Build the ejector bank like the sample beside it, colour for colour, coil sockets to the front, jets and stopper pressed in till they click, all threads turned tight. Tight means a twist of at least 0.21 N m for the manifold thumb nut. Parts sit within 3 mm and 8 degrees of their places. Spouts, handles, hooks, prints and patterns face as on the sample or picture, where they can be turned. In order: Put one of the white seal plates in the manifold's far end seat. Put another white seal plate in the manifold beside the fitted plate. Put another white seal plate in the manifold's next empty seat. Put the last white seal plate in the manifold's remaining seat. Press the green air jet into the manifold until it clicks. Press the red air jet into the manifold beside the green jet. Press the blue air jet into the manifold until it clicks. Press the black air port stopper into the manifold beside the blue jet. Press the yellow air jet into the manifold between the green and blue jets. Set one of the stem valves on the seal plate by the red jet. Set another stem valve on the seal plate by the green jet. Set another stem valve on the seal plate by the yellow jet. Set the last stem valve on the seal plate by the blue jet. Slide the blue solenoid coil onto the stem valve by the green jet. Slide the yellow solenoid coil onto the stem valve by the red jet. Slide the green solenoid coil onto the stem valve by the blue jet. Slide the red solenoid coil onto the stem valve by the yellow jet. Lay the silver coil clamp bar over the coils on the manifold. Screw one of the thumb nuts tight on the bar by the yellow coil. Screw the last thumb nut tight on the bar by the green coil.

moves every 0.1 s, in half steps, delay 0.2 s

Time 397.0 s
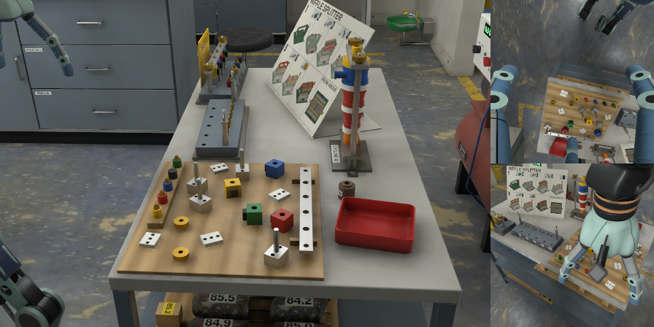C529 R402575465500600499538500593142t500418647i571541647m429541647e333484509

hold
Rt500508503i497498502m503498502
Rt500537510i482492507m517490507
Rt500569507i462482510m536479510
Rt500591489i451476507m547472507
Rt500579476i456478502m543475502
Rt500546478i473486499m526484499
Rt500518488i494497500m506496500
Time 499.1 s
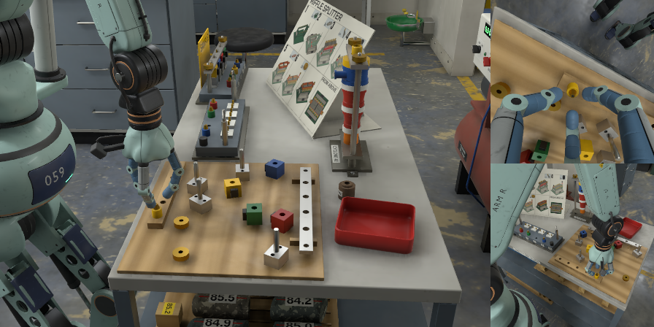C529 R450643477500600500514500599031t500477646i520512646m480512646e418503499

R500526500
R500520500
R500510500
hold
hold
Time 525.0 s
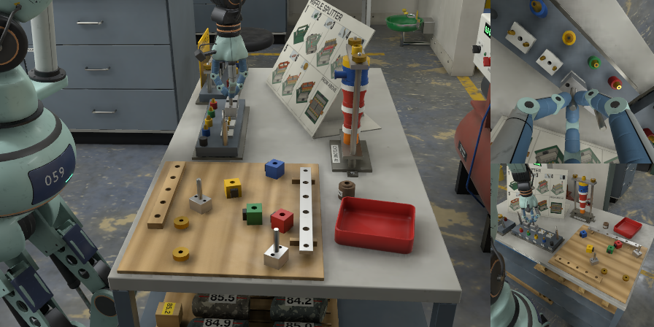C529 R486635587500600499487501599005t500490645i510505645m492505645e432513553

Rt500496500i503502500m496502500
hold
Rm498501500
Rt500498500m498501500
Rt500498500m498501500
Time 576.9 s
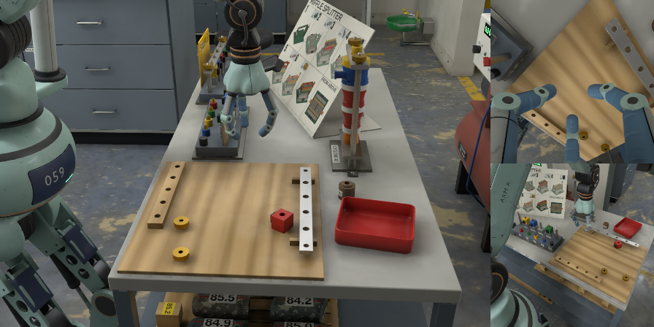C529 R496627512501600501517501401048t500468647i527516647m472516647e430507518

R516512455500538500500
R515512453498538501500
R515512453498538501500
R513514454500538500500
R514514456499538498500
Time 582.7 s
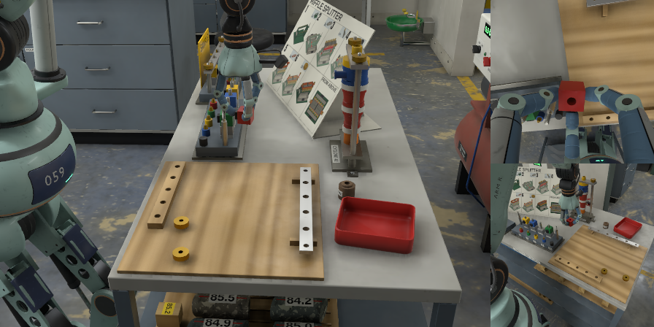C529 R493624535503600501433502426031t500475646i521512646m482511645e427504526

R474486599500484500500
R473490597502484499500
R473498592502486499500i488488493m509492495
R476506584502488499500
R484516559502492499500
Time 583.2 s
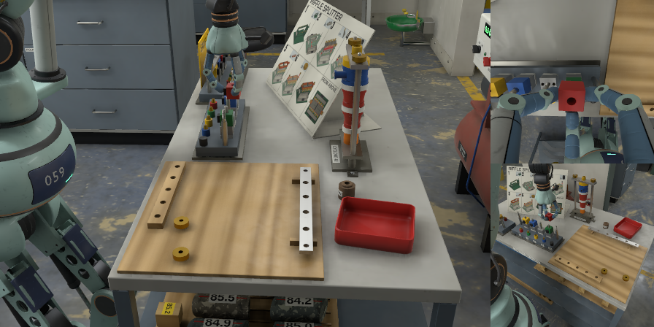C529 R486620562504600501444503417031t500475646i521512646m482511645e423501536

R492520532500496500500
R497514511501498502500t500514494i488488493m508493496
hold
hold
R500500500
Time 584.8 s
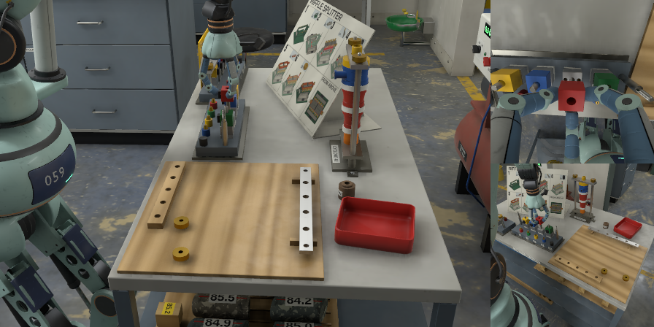C529 R482628573502600501447502415031t500475646i521512646m481510645e426505544

R500528500496500500500
R500526500
R500518500
R500510500
hold
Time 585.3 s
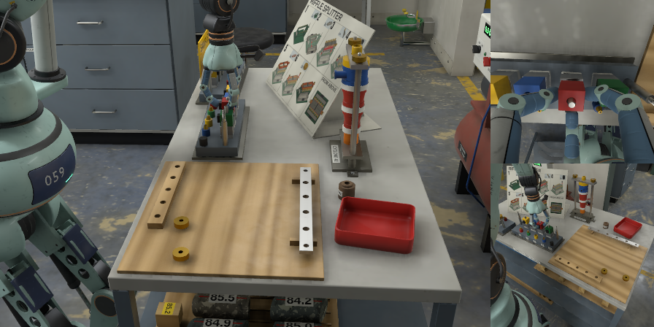C529 R483636573502600498447499415031t500475646i521511646m481510646e430509546

R500500500
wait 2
Rt500507497i494493497m503497498
R499496503t500501500i499500500m501500500
R501482502t500498500i502501500m498501500
R503466496500498500500
R508448482500488500500
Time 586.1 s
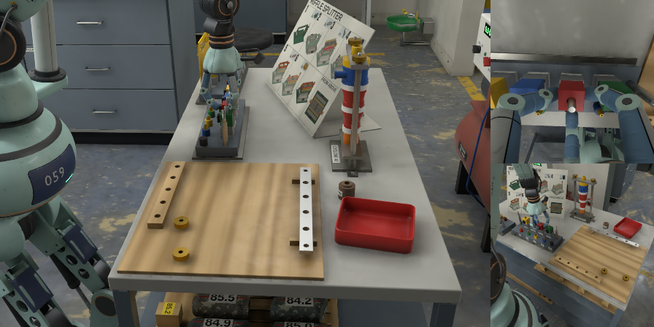C529 R483637573502600498447499415032t500474646i522512646m481511646e431510547

R515436464500478500500
R521450452499470503500t500494500i507504500m491505500
R525472443499464503500t500493501m491506501
R531488440501462502500i506504501m492505501
R531494440500462500500
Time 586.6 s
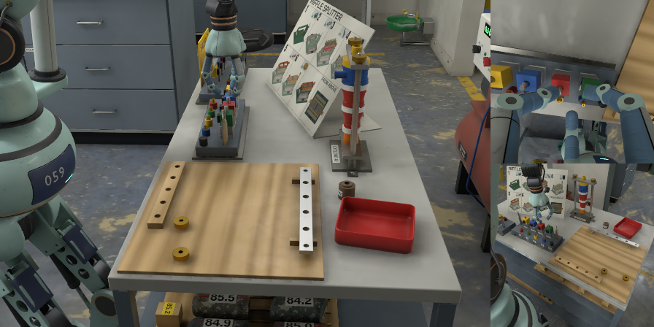C529 R485624567502600498460499408038t500471646i524513646m478512646e426504541

R528500439498462501500
R528504439498460501500t500499500m499501500
R530508438500460500500
R530508438500462500500
R530510438500462500500
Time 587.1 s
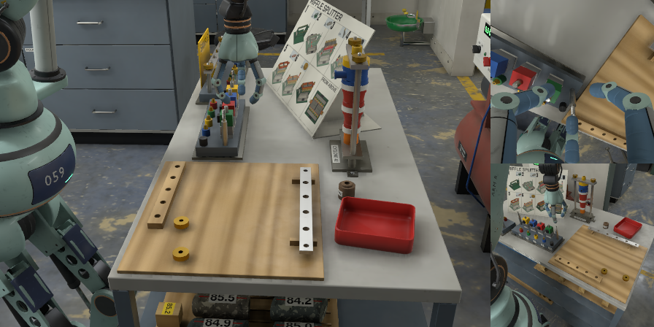C529 R493623550501600498495498400053t500466647i530517647m470517647e428505534

R529512441500462500500
R529514441500460500500
R530514438500460500500
R530514438500462500500
R528514439500462500500
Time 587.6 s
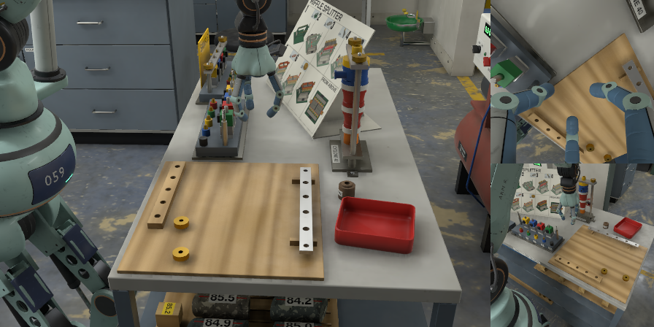C529 R501626533501600499531499405054t500465647i530517647m470517647e433509527

R528516439500460500500
R528516439500460500500
R530518438500462500500
R530518438500462500500
R530518438500460500500
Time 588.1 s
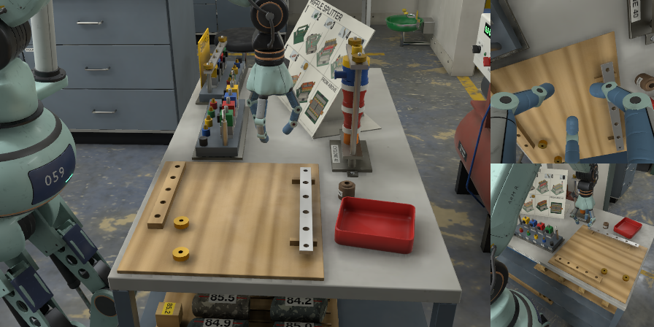C529 R508630517501600500563499423054t500465647i530517647m470517647e439515520

R529520441500462500500
R528522439500462500500
R528522439499462498500
R529524441499462498500
R531528440500460500500
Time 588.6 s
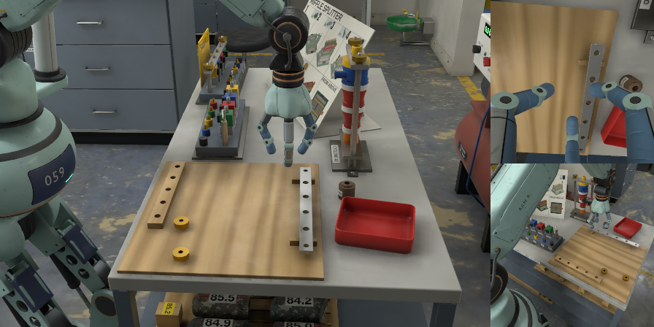C529 R516635500500600500587500450054t500465647i530517647m470517647e445525512

R529532441500462500500
R525536445500466500500
R517534461499476498500
R511532478499486498500
R506518490499494498500
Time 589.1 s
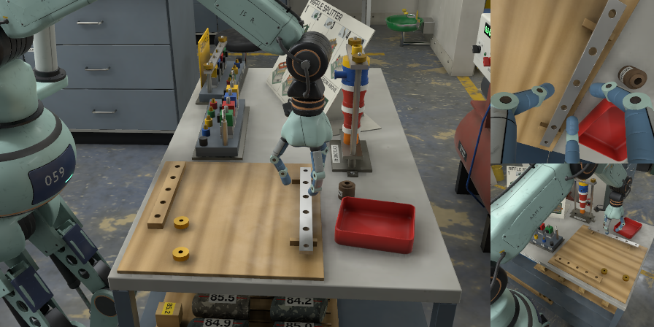C529 R523643484499600500598501482054t500465647i530517647m470517647e451538504

R503506496500498500500
hold
hold
R498512501
R498524501
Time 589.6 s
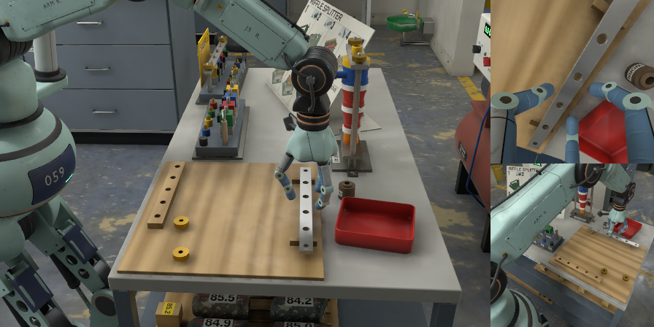C529 R525647481500600500599500489054t500465647i530517647m470517647e452543502

R500528500
R500524500
R500514500
hold
hold
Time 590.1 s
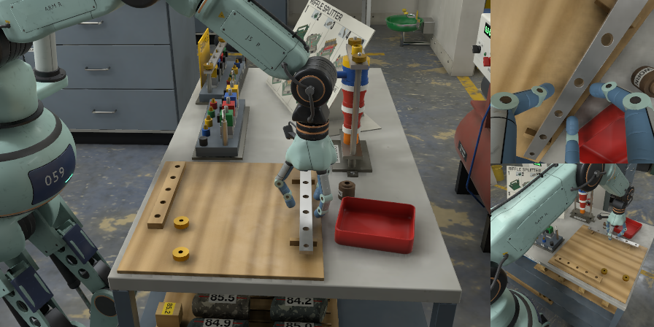C529 R525653481500600500599500489054t500465647i530517647m470517647e453546502

Rt500507500i494497500m505497500
Rt500513500i489494500m510494500
Rt500513500i489494500m510494500
Rt500502499i497499499m502499499
Rt500504498i495497497m505497498
Rt500507496i492494495m508495496
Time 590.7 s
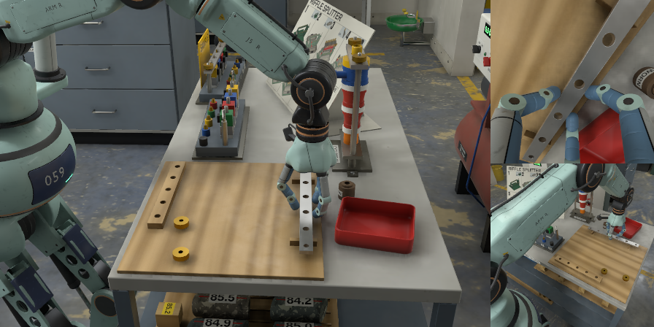C529 R525653481500600500599500489035t500475647i522513647m477513647e453546502

Rt500509497i490494496m510494496
Rt500509497i492494497
Rt500509497i495494498m504495498
Rt500510497i498494499m502494499
Rm501494499
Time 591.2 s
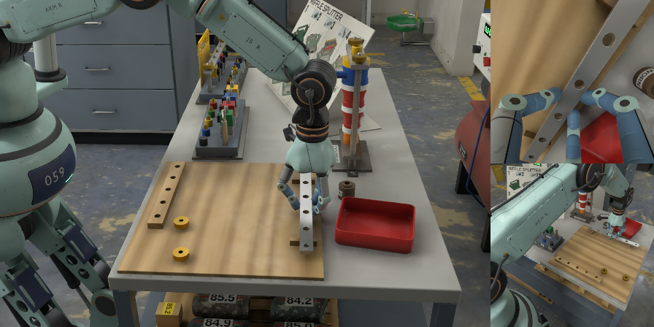C529 R525653481500600500599500489026t500476646i515512644m484512644e453546502

R498498501
R497488506t500509496i499493498m501493498
R494474517
R483460544
R472454570500498500500
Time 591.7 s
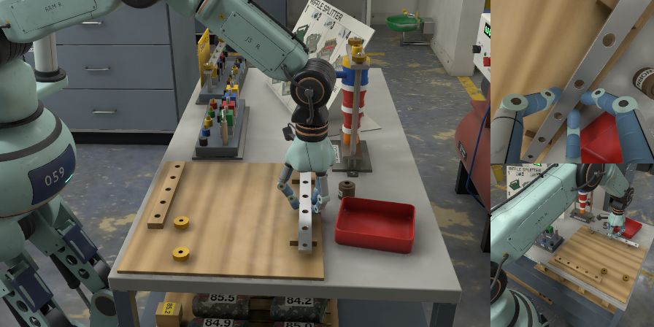C529 R524652481500600500599500489026t500476647i515511645m484511645e453545502

R465454590i500493499m500494499
R462458596
R460462597
R461464599t500509497i495495497m505496498
R461466599
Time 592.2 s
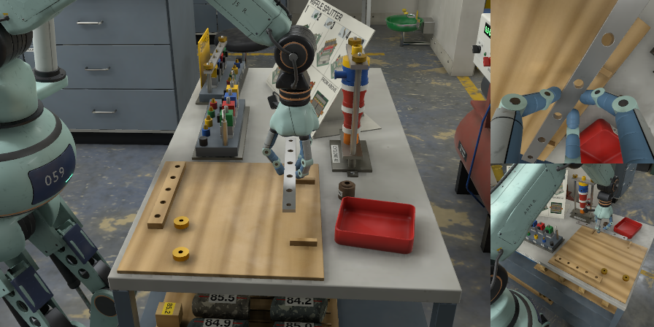C529 R518641500501600500600499490026t500475647i515510645m484511644e447529512

R461468599
R461468599501498502500
R460470597
R461470599t500510496i497495498m502495498
R461470599
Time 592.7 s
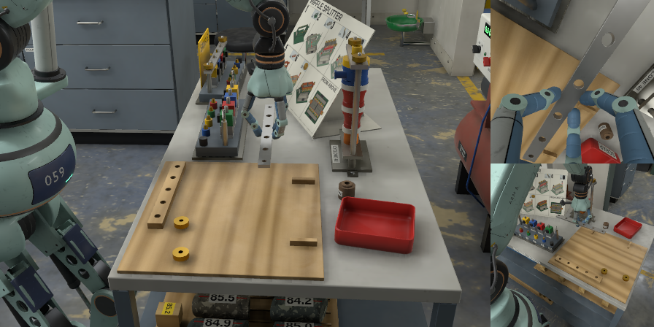C529 R507633527500600500600500491024t500475647i514511644m486511644e439516524

R461472599
R460472602
R459476600
R461478599501498502500i497494498m501494498
R464482595
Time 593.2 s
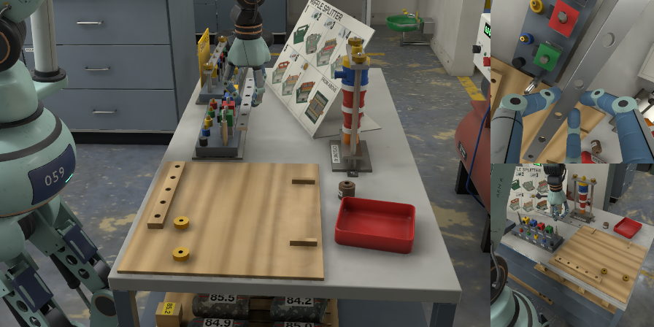C529 R497625554500600500600500491024t500476647i514511644m486511644e431508536

R467486589
R474498565t500509497i497495498m503496498
R484508541
R492508518
R498502505
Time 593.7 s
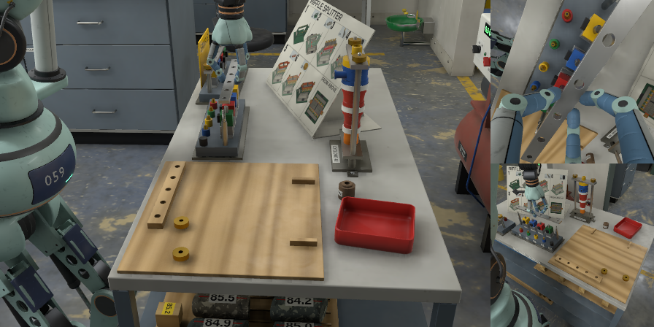C529 R488621578500600500600500492024t500475647i514511644m485511644e427506545

hold
hold
R501506497501500502500
R501514497
R501518497502498504500
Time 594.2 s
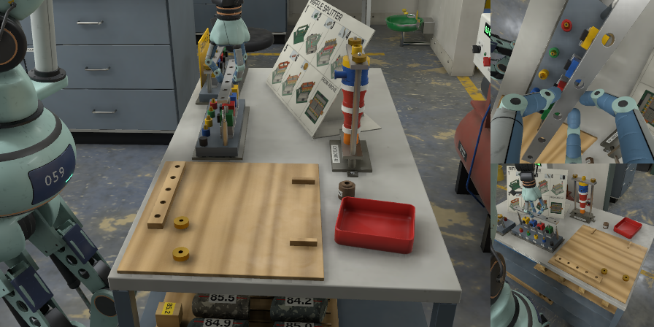C529 R487623581499600501600501492024t500475647i514511644m486511644e427507547

R501516497
R501512497501500502500
R500510500
R500510500
R500510500
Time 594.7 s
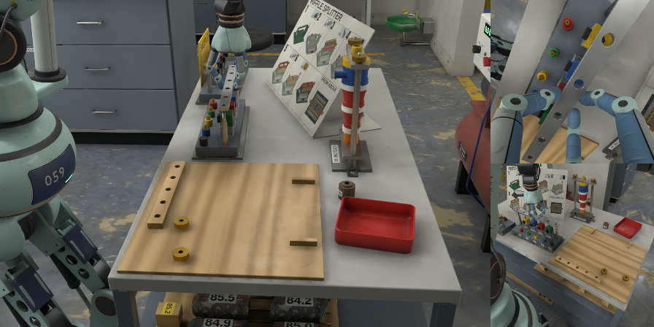C529 R487627580497600502600503492024t500475647i514511644m486511644e430509547

R500514500
R500520500
R500522500
R500520500
R499514498
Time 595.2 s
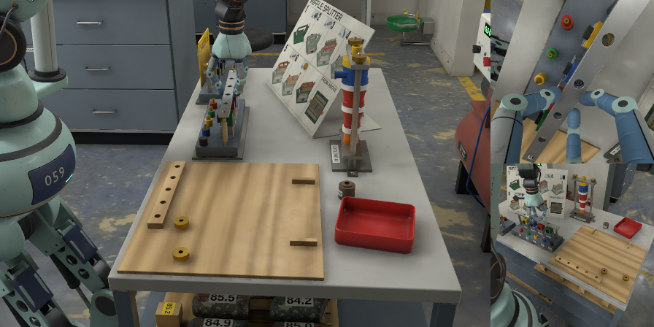C529 R487631580497600502600503492024t500475647i514511644m486511644e431511548

R499508498
hold
hold
hold
R500502500t500508497i499496499m501497500
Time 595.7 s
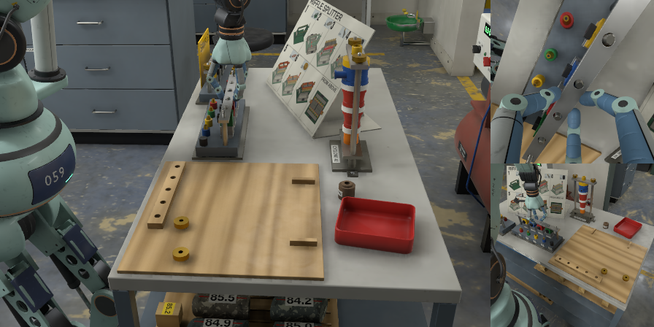C529 R487634580497600502600503492024t500475647i513511644m486511643e433512548

Rt500501498i505500501m494500501
Rt500493500i513505503m487504503
Rt500491500i516506503m485506503
Rt500492500i516507503m484507503
Rt500496500i514506502m486507503
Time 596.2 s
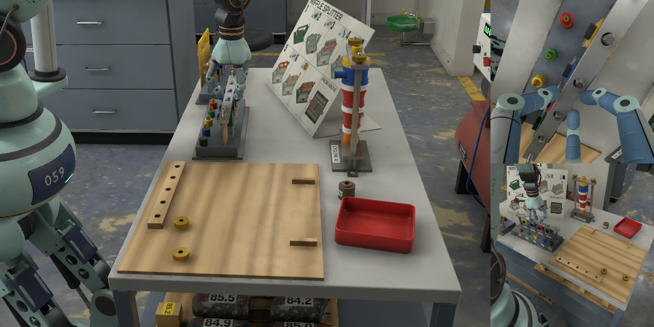C529 R487634580497600502600503492032t500472646i518512645m482512644e433512548

hold
Ri501500500m498501500
R500490500i498499500m503499500
R500474500i497499500
R498460483500494500500
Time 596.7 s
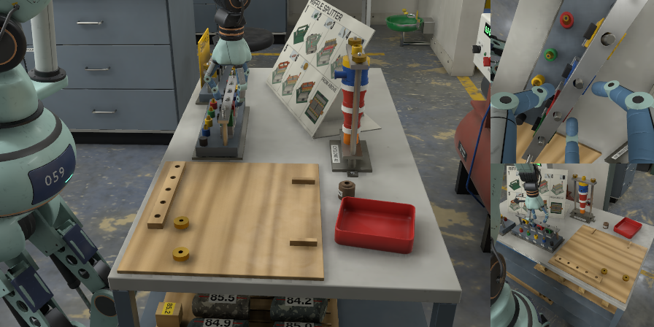C529 R487634580497600502600503492057t500466647i532518647m467519647e433512548

R492452452500482500500
R487456423502472499500t500505500i495498500m505497500
R484470404502466499500
R483486395500464500500t500505500i495497500
R484496392500462500500t500503499i496497498m505497498
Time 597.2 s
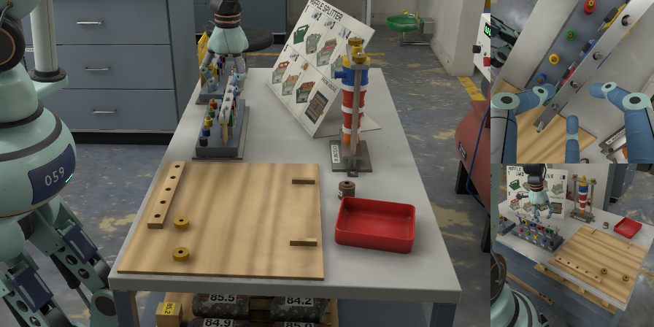C529 R485623568498600502600502508049t500468647i528516647m472516647e427505542

R482500393499462498500t500501500i499499500m501499500
R482504393499462498500
R481506392500462500500
R484510392500462500500
R484512392499460498500
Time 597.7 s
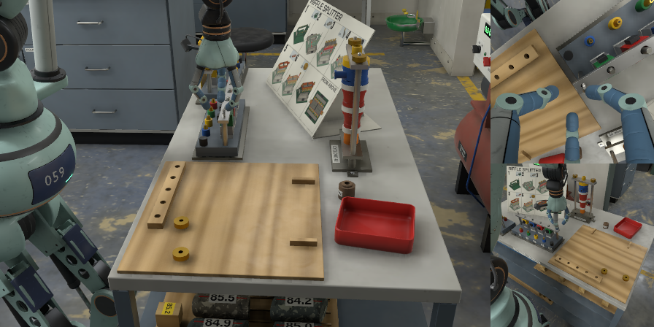C529 R480623539498600502591501542041t500471646i525514647m476514647e420499529

R482512393497460499500
R482512393497462499500
R482512393499462498500
R484514392499460498500
R484514392499460498500
